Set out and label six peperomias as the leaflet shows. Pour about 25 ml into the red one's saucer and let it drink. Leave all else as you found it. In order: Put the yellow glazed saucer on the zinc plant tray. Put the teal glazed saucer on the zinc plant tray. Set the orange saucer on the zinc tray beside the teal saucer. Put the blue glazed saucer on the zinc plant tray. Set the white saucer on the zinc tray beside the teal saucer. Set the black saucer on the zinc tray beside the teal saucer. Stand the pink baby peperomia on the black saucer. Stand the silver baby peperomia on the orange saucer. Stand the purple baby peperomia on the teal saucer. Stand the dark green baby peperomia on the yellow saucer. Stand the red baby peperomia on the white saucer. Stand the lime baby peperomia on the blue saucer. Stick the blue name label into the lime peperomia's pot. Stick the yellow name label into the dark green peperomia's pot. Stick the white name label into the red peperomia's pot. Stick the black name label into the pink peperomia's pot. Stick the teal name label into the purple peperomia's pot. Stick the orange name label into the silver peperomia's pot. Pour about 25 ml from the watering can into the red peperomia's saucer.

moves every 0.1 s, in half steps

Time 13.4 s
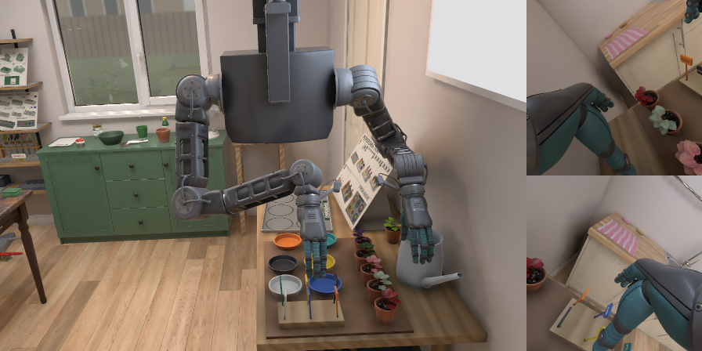C521 R527648485500600500502500400096t515488623i521606624m504606625r487607622e441626533 L592651501500600499499501600096t515512623i521394624m504394625r487393622e606610615

hold
R500494500 L500494500
R500482500e500482500 L500482500e500482500
R500464500e500464500 L500464500e500464500
R500450500e500452500 L501450498e500452500
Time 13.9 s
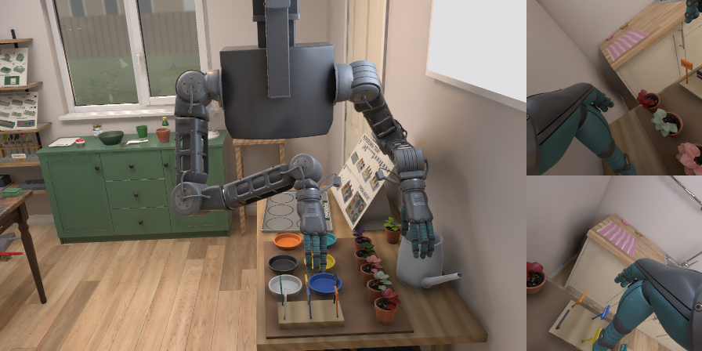C521 R527642485500600500502500400096t515488623i521606624m504606625r487607622e442623533 L592646501500600499499501600096t515512623i521394624m504394625r487393622e606607615

R500444500e503452499 L500444500e503454499
R500448500e503454499 L500448500e503454499
R500454500e501456498 L500454500e500456500
R500458500e500456500 L500458500e500456500
R500464500e499456502 L500462500e497456501
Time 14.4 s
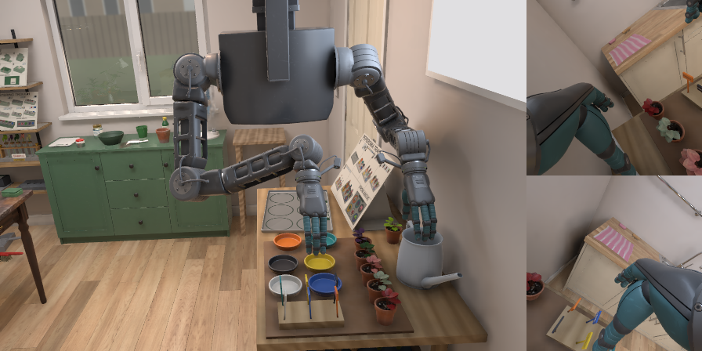C521 R526630485500600500502500400096t515488623i521606624m504606625r487607622e442611533 L592633501500600499499501600096t515512623i521394624m504394625r487393622e606595615

R500476500e497464503 L500476500e497462501
hold
hold
hold
hold
hold
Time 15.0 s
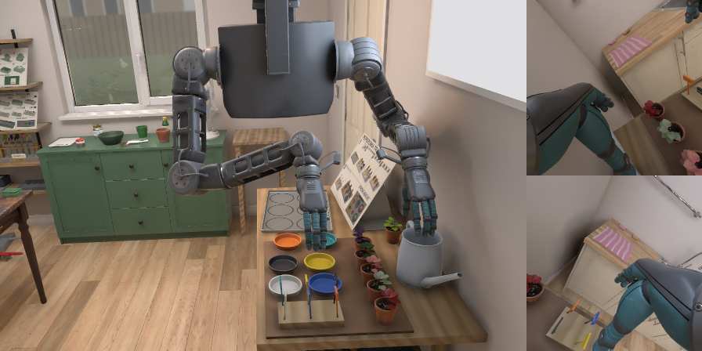C521 R526628485500600500502500400096t515488623i521606624m504606625r487607622e441607533 L592632501500600499499501600096t515512623i521394624m504394625r487393622e606590615

R495504513490502498500 L495504492498492499500
R487508529481504495500 L486508480493484497500
R471512559470506488500 L469504458483474500500
R459510583463506479500 L456492436473468503500
R451510603466502476500e400502570 L446472419464466505500e403558462
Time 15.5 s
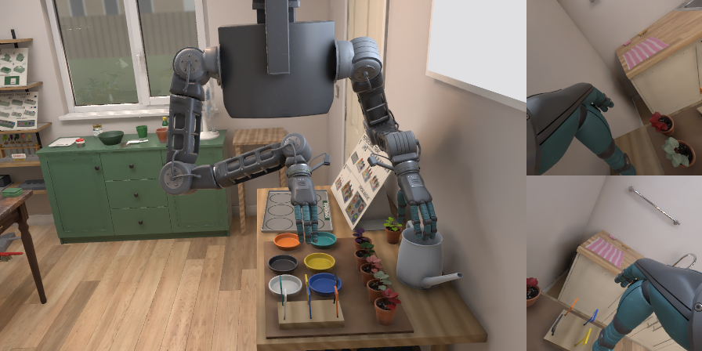C521 R522630494507598481497481402096t515488623i521606624m504606625r487607622e430609542 L587632493501599489483511598096t515512623i521394624m504394625r487393622e594599612

R447510608477498476500e397490565 L442452411455470506500e442540460
R447514604492492482500e400480558 L450434412450478508500e478524463
R446526595504488489500e406472549 L458424421446484511500e493518469
R448554563517484500500e420466525 L461416434443490514500e495512479
R454582531529480507500e435466503 L464410443441496514500e464512493
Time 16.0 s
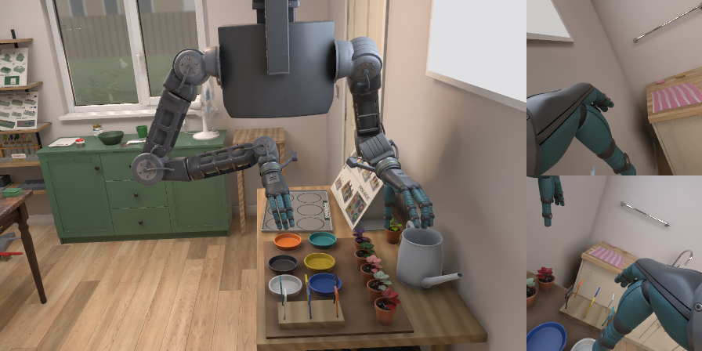C521 R509636519521595477502476403096t515488623i521606624m504606625r487607622e406604555 L573615471497585448463548580096t515512623i521394624m504394625r487393622e585606603

R455598506538480508500e442462488 L474410458440502511500e440508507
R449596499539482504500e446460483 L476412474441508514500e430502514
R457572496532488502500 L482416491442512512500e440494522
R469546497522492500500 L487416506444516512500e445490526
R484520496 L489422524446520513500e452486529
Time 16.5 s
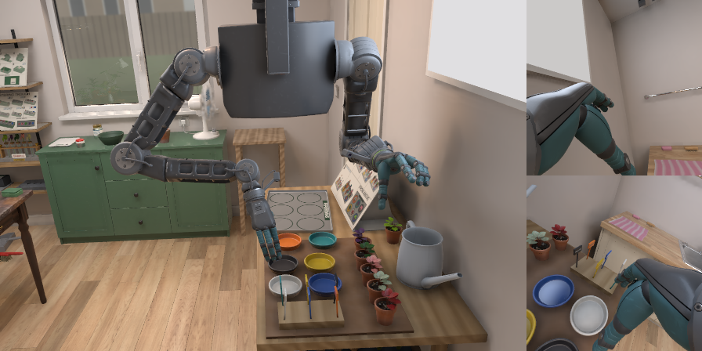C521 R498656520519598507515504401096t515488623i521606624m504606625r487607622e395595552 L566591464483548414461577551096t515512623i521394624m504394625r487393622e571606606

R494508500 L490426537446524513500e466486527
L494430549448528512500e488484530
L498428559448530512500e508484529
L496432571451536511500
L497436580453538512500e550480530
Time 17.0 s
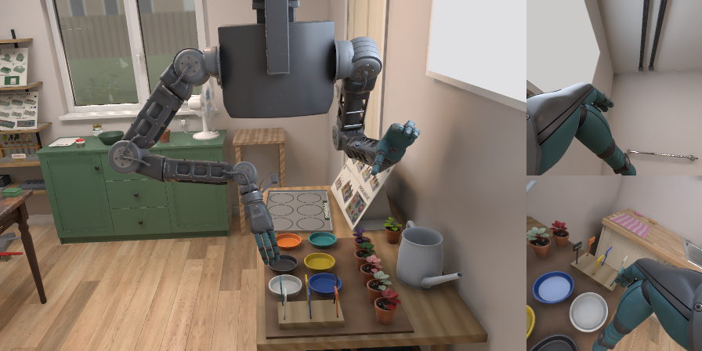C521 R497657520519598508516505401096t515488623i521606624m504606625r487607622e394595552 L563571477456505410461589524096t515512623i521394624m504394625r487393622e569602614

L499440590454540512500e568474530
L502444595457542511500
L502448600460544510500
L501452601460546508500
L504460605463548507500
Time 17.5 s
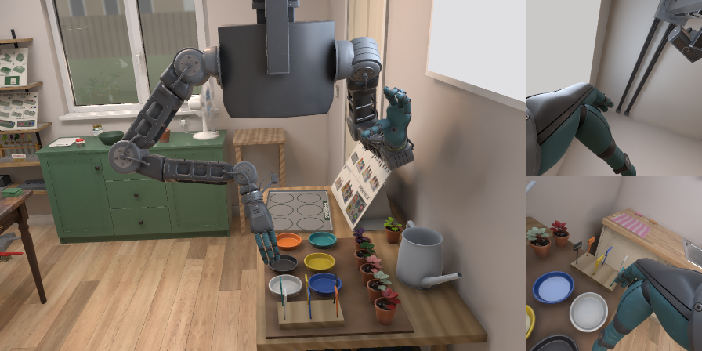C521 R497657520519598508516505401096t515488623i521606624m504606625r487607622e394594552 L563556503428471437457590507096t515512623i521394624m504394625r487393622e585595621

L505466603466548506500
L505476581473538504500e533480509
L503486553482526502500e520490504
L501496524491514501500
L501498509
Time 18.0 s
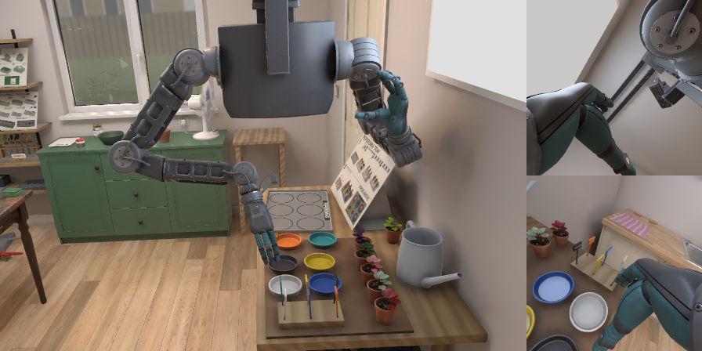C521 R497657520519598508516505401096t515488623i521606624m504606625r487607622e394595552 L564550522415459466456590501096t515512623i521394624m504394625r487393622e592590624

hold
hold
E501502
E509497
E519489
E522486
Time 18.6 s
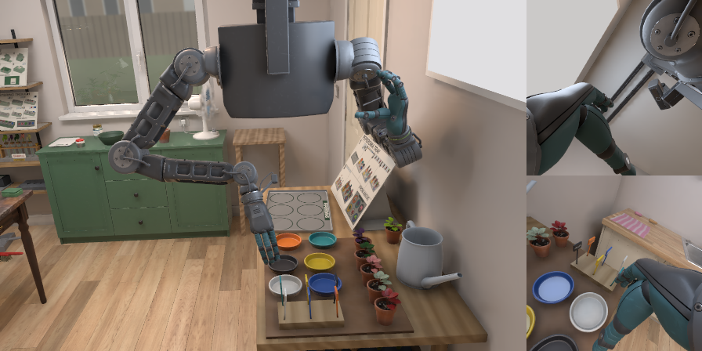C521 R497657520519598508516505401096t515488623i521606624m504606625r487607622e394595552 L564550522415458467455590501096t515512623i521394624m504394625r487393622e592590624

hold
hold
hold
hold
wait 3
B499500502
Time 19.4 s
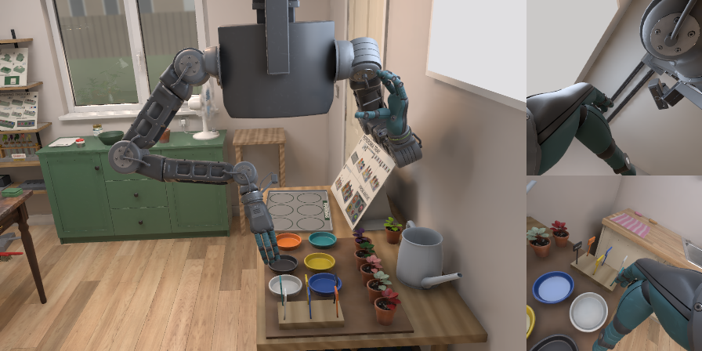C521 R497657520519598508516505401096t515488623i521606624m504606625r487607622e394595552 L564550522415458467455590501096t515512623i521394624m504394625r487393622e592590624

B496500508
B490500518
B484500529
B478501540
B473501549
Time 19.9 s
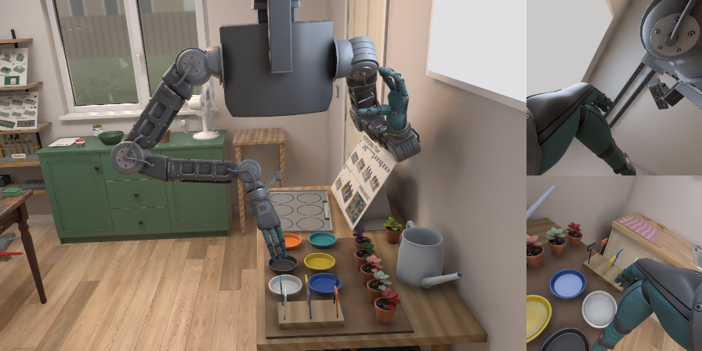C521 R503657527518598510525505403096t515488623i521606624m504606625r487607622e396595549 L569550534419458459456590497096t515512623i521394624m504394625r487393622e589590636

B467502558
B463504566
B459507573
B456510578
B453513581
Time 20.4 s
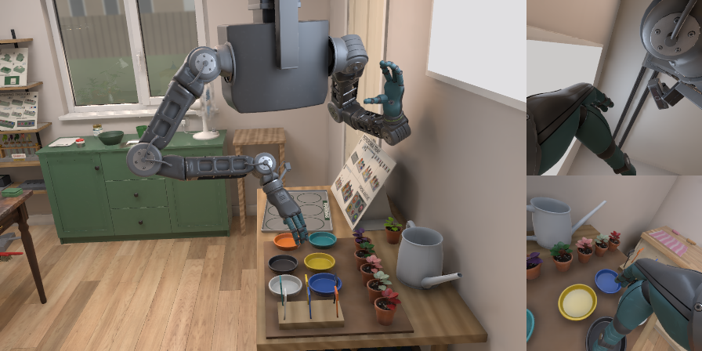C521 R518657548515598514548505412096t515488623i521606624m504606625r487607622e408595544 L579550572431458440458590486096t515512623i521394624m504394625r487393622e575590673

B452515584
B452518586
B454522587
B456524585
B459525582
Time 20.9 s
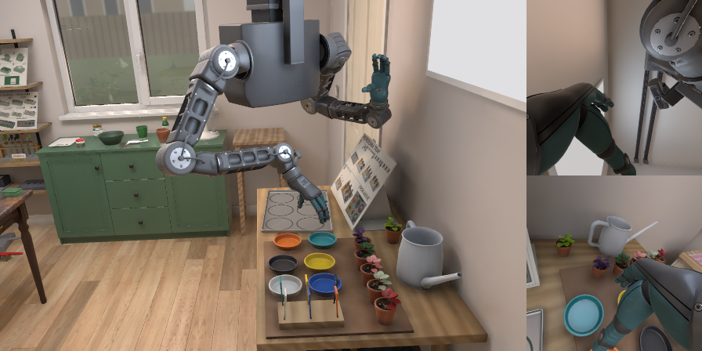C521 R534657580510598518572505431096t515488623i521606624m504606625r487607622e430595543 L586550621452459422464590475096t515512623i521394624m504394625r487393622e551590716

B463526577
B468526572
B472525566
B477523559
B481520550
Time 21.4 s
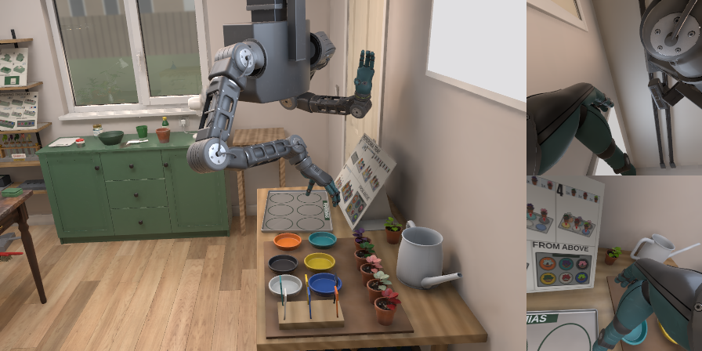C521 R546657608506598520586505450096t515488623i521606624m504606625r487607622e454595547 L587550660472459413471590467096t515512623i521394624m504394625r487393622e528590745

B486517540
B490513530
B494508519
B497503509
hold
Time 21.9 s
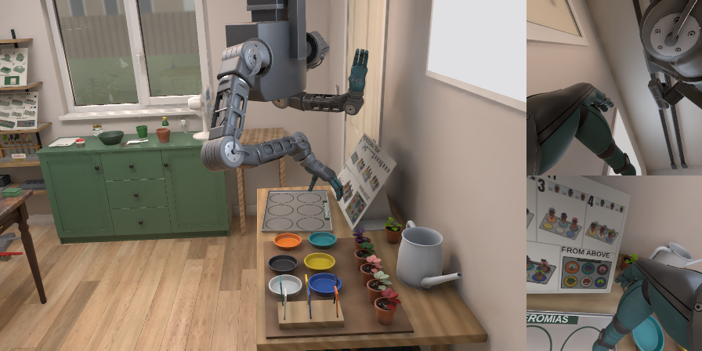C521 R549657617504598520590505456096t515488623i521606624m504606625r487607622e464595550 L585550672479458412473590464096t515512623i521394624m504394625r487393622e518590754

hold
hold
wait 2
Rt500497499i500504498m500501499
Rt500490495i500512494m500507496r500504498
Rt500482489i500517489m500513492r500512493
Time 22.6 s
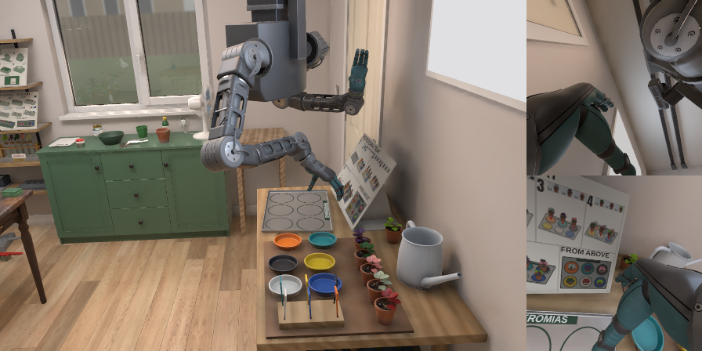C521 R549657617504598520590505456096t515482621i521610623m504610623r487609621e464595550 L586550672479458412473590464096t515512623i521394624m504394625r487393622e519590754

Rt501480487i500522485m500520487r500516490
Rt503485487m500514489r500516488
Rt502492492i500509491m500511490
Rm500506495r500508493
Rt498499499r500506495
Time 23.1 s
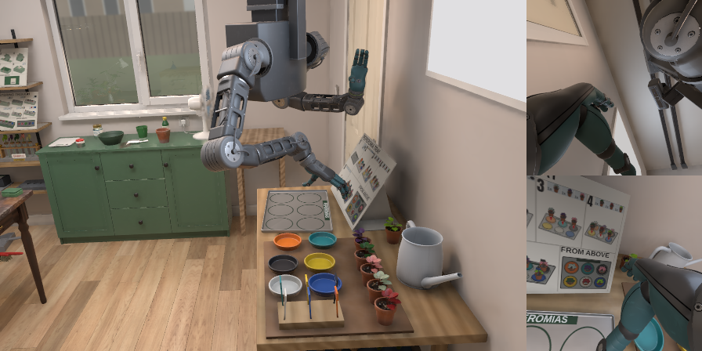C521 R549657617504598520590505456096t517464606i521629607m504630609r487628607e464595550 L586550672479458412473590464096t515512623i521394624m504394625r487393622e519590754

R500500498t498503503i500494505m500496504r500496504
R498502484498500500500t498511509i500488510m500488510r500488509
R493504467496498499500t499512509m500488510r500488510
R489508441494496499500t500510508i500488509m500488509r500489508
R483512420492496499500t500507505i500495504m500494504r500495503
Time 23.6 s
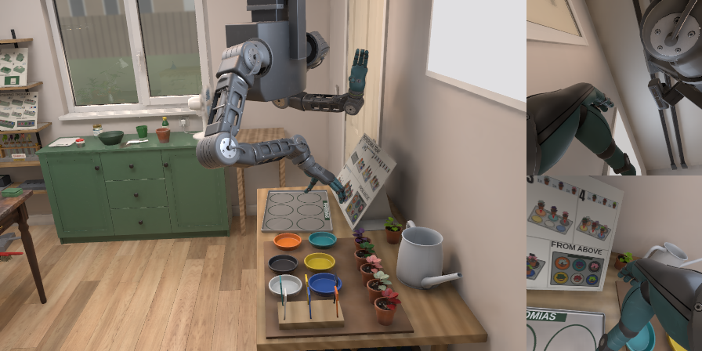C521 R547658608504598517591504458096t515476616i521616618m504616620r487616617e461591547 L586550672479458412473590464096t515512623i521394624m504394625r487393622e519590754

R481514404491496497500i500495504m500495503r500496502
R480516398489496498500t500504502i500497501e467436457
R479516396489496498500t500500501i500495502m500497501r500499501e471436460
R479516396489496498500t500507502i500491503m500495501
R478516396489496498500t500498499i500501500m500500499
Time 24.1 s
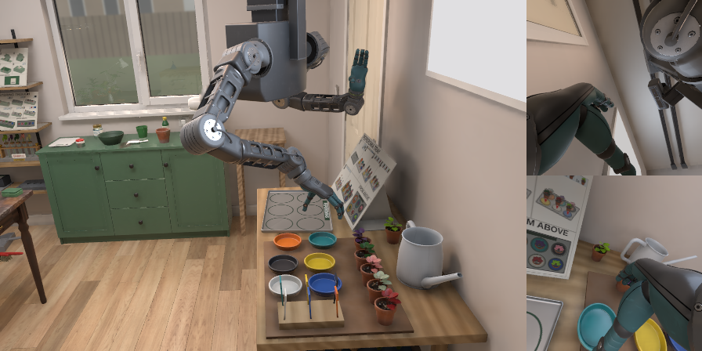C521 R542662582506599509592498461096t515483620i521608622m504610622r488613618e453576537 L585550672479458412473590464096t515512623i521394624m504394625r487393622e519590754

R478516396489496498500t500501500i500503499m500501500
R479514396489494498500t500498499
R480516398490494500500m500501500
R480514402489496498500
R484512409489496498500
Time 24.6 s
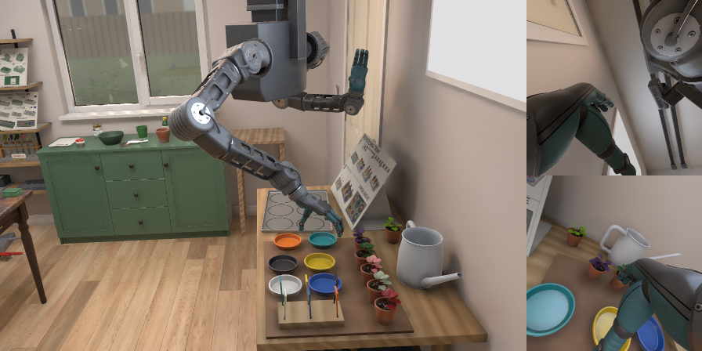C521 R537666556507600500594493466096t515482619i521612621m504613622r488613618e446564533 L586550672479458412473590464096t515512623i521394624m504394625r487393622e519590754

R485510430
R490508451496498499500
R496504476
R497502492498500500500
R500500500
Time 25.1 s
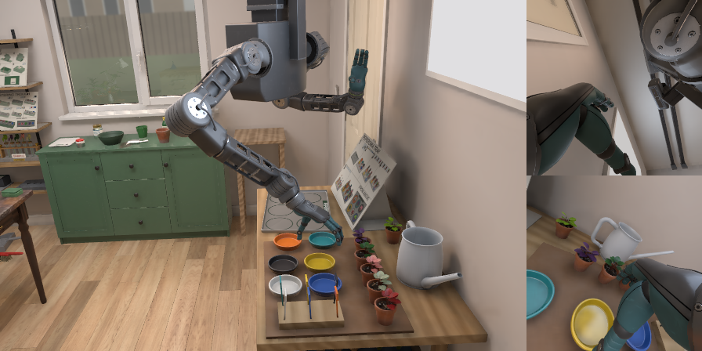C521 R535668547508600497594492467096t515482619i521612621m504613622r488613618e445560533 L586550672479458412473590464096t515512623i521394624m504394625r487393622e519590754

hold
R500502500
R500520502
R500542502
R502568502e522546511
R502582500t500503502i500496502m500496502r500496502
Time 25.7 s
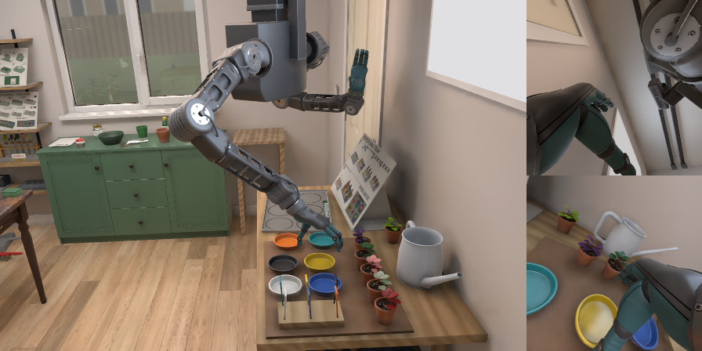C521 R535675547508600497594492467096t515482619i521612621m504613622r488613618e447566534 L585550672479458412473590464096t515512623i521394624m504394625r487393622e519590754

R502576500t500503501m500499500
R498558502t500503502m500497502
R500530500t500503501i500498501m500500501
Rt500501501m500498501
Rt500503501i500498501m500499500
